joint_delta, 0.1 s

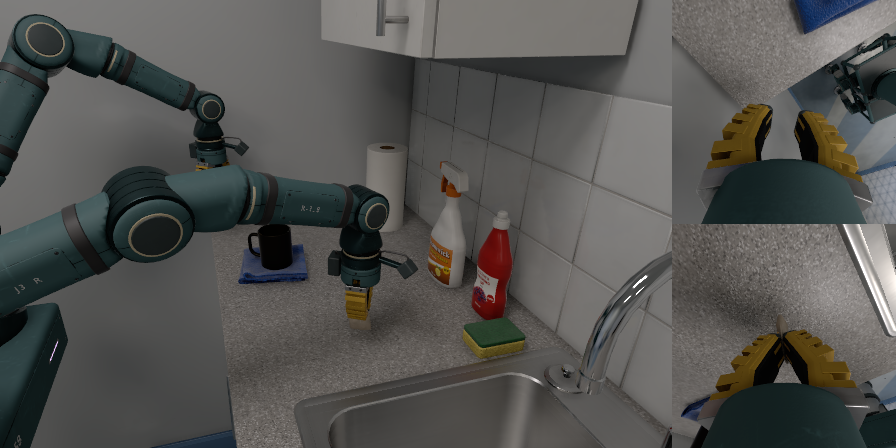R joints -16 70 -7 42 -14 72 50, 720 -25 73, 0 0 -100, -52 -85 0, 0. L joints 27 21 2 92 -21 59 -58, 500 457 166, 0 0 -100, -67 -74 0, 28. Torso joints 135. Camera 474 -700 561, 26 88 -41, 96 -28 1

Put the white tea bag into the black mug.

R482483500488503535508500 L500500500500500500500498
